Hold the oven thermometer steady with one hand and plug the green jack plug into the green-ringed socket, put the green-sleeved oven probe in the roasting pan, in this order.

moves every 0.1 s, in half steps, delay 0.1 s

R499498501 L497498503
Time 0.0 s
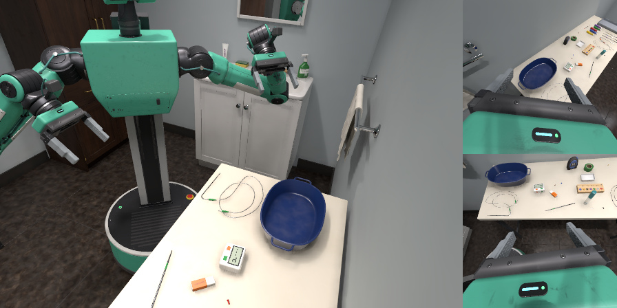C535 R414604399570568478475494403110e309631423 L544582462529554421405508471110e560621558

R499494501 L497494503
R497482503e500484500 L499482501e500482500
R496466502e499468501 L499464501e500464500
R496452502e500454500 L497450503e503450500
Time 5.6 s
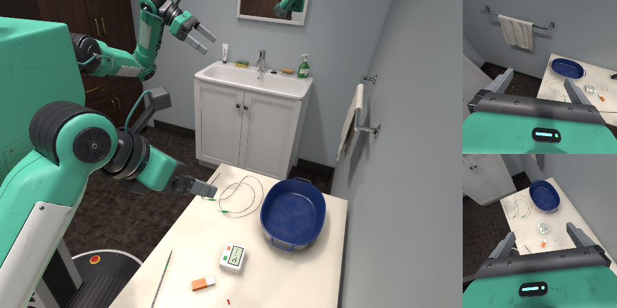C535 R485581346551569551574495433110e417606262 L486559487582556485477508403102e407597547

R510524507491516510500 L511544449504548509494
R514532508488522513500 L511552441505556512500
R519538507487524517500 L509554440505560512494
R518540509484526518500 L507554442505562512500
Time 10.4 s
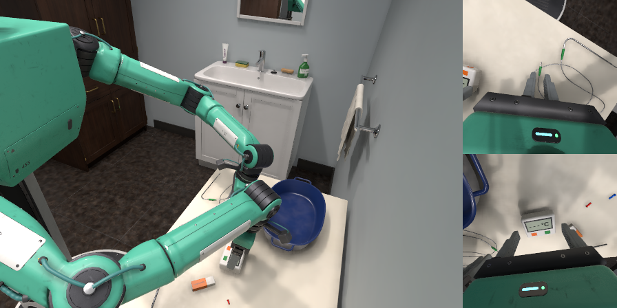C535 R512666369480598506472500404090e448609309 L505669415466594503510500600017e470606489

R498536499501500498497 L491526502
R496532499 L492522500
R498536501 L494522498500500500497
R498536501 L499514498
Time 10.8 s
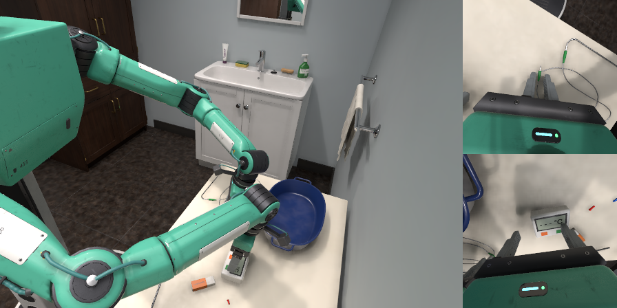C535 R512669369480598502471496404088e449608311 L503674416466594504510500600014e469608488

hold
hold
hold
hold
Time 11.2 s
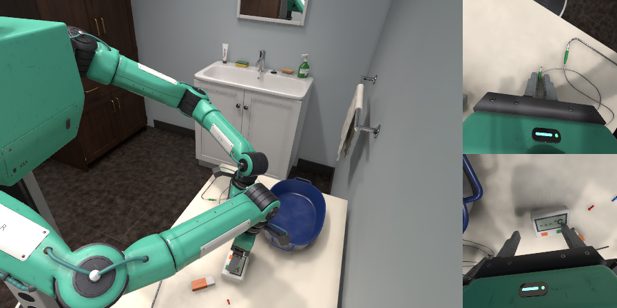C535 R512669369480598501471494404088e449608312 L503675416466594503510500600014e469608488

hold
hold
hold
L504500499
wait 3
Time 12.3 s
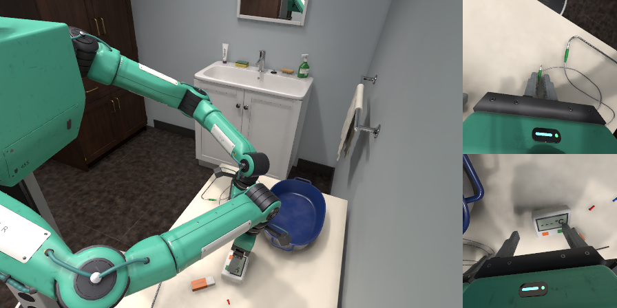C535 R512668368480598504471498404092e448609309 L504676416466594503510500600014e469608488

R502472465516500496500
R501484469511500497500
R499494481
R500498494
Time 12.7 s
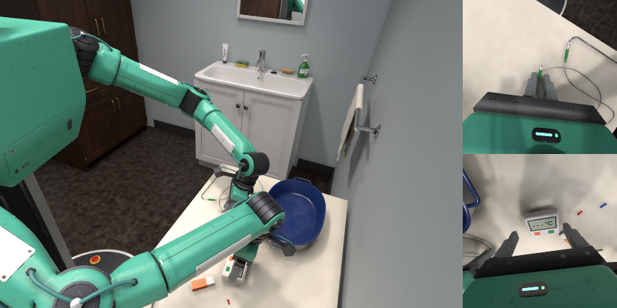C535 R513665362481598511471505405096e446608302 L504675415466594504510500600014e469608489

hold
hold
R499508496496498501497
R500518494491498502500
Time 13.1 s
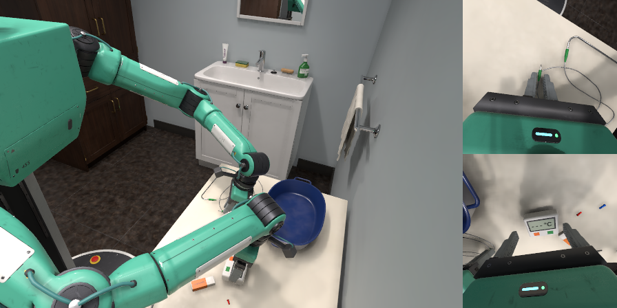C535 R513665361481598510471504404093e446608303 L504675415466594504510500600014e469608489

R499528496491498502497
R499530498496498501495
R497528497
R497522497
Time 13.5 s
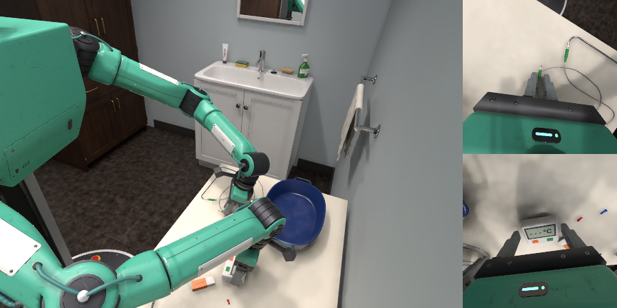C535 R514671361480598506472500404088e447609305 L504675416466594503510500600014e469608489

R497512497
R498504499
hold
hold
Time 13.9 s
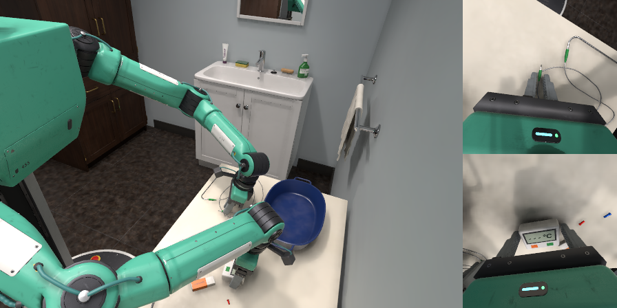C535 R514673361480598506472500404088e446610306 L504675415466594504510500600014e469608489

R498498499500500500474
L499500498
L499502498
L498504499
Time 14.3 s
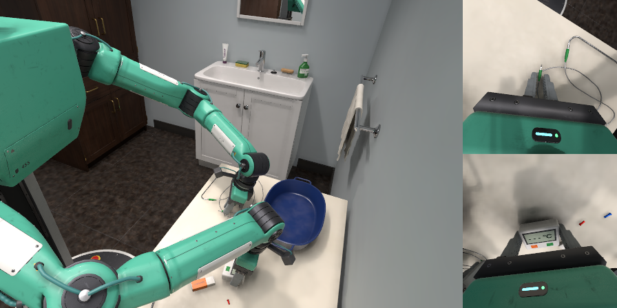C535 R514673361480598506472500404075e446610306 L504676415466594503510500600014e469608488

L498504501
L498502499
L498502499
L498504499
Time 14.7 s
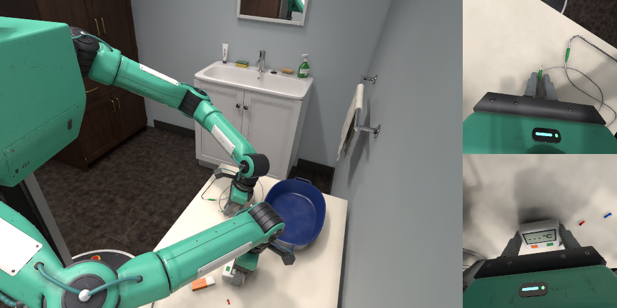C535 R514673361480598506472500404075e446610306 L504677415466594503510500600014e469609488

L498504499
L498498499
hold
hold
hold
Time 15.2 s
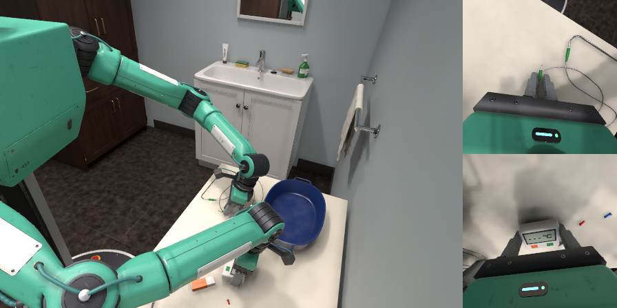C535 R514673361480598506472500404075e446610306 L504677415466594503510500600014e469609488

hold
hold
L498498499500500500486
hold
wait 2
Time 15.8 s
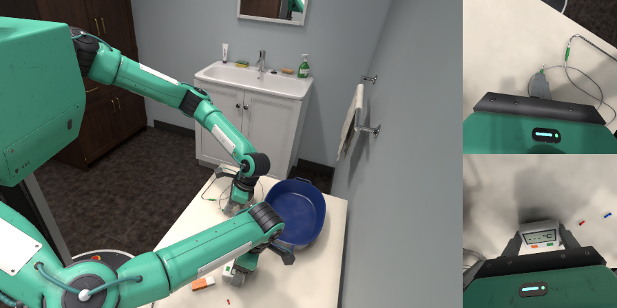C535 R514673361480598506472500404075e446610306 L504676415466594503510500600000e469608488

hold
hold
hold
L496496501
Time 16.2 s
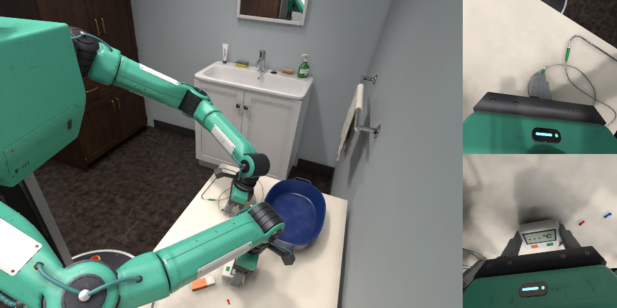C535 R514673361480598506472500404075e446610306 L504676415466594503510500600000e469608488

L496488501500500500519
L496480499
L498480499
L498488499
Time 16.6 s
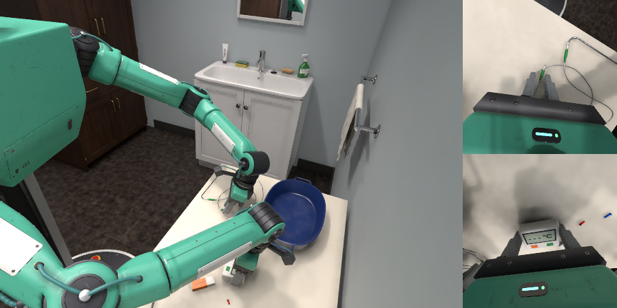C535 R514673361480598506472500404075e446610306 L504673415466594503510500600019e469607489

hold
hold
hold
hold
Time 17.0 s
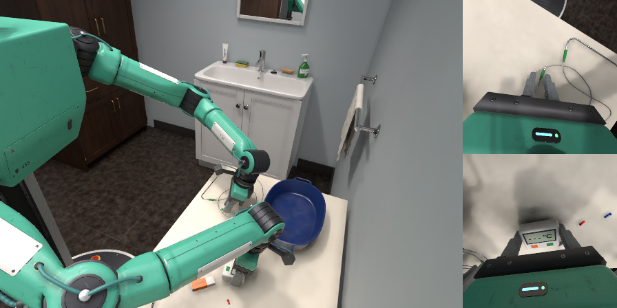C535 R514673361480598506472500404075e446610306 L504673415466594503510500600019e469607489

L496498499
L494498500
hold
hold
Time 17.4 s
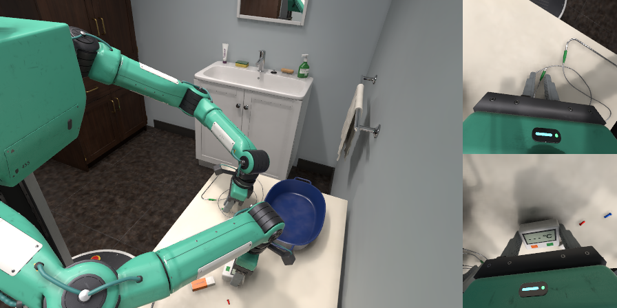C535 R514673361480598506472500404075e446610306 L503673415466594503510500600019e469607489

hold
hold
hold
hold
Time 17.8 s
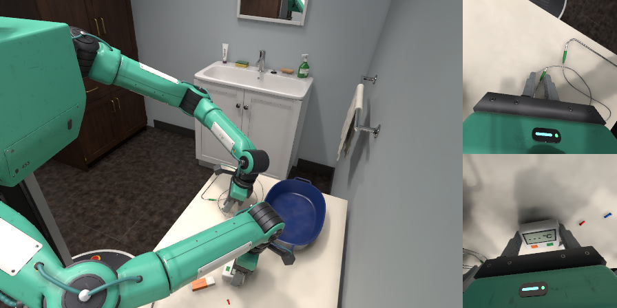C535 R514673361480598506472500404075e446610306 L503673416466594503510500600019e469607489

hold
hold
hold
hold
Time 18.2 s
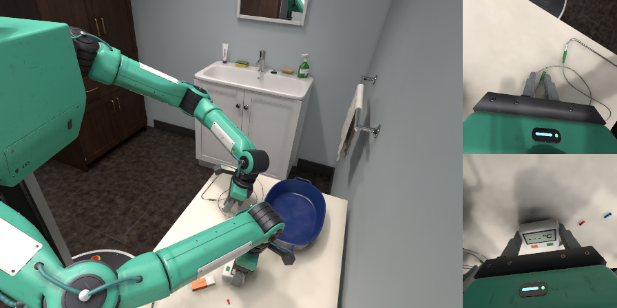C535 R514673361480598506472500404075e446610306 L503673416466594503510500600019e469607489

hold
hold
hold
hold
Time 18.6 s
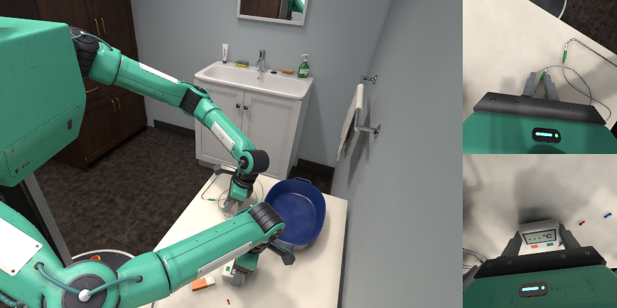C535 R514673361480598506472500404075e446610306 L503673416466594503510500600019e469607489

hold
hold
hold
hold
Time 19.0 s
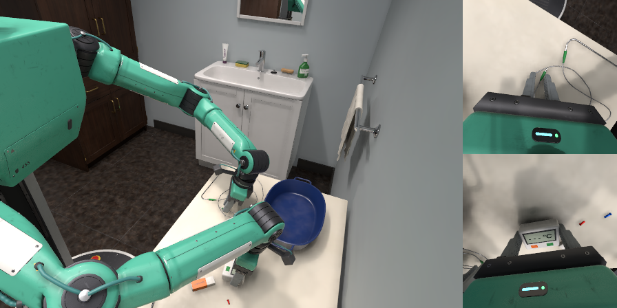C535 R514673361480598506472500404075e446610306 L503673416466594503510500600019e469607489

L498498499500508500500
L497498503500516500500
L498498506500528500500
L498500508501536498500
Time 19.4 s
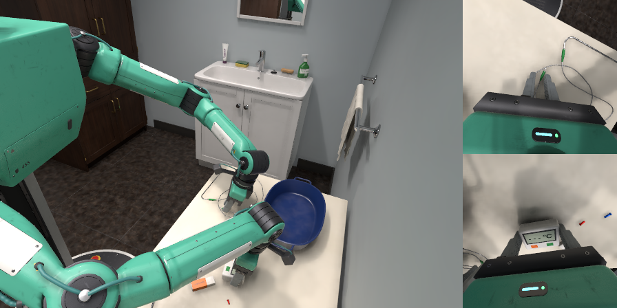C535 R514673361480598506472500404075e446610306 L503673416466594507521500598019e470607489

L498500506501536498500
L499502504500530500496
L497508503500518500500
L498512501
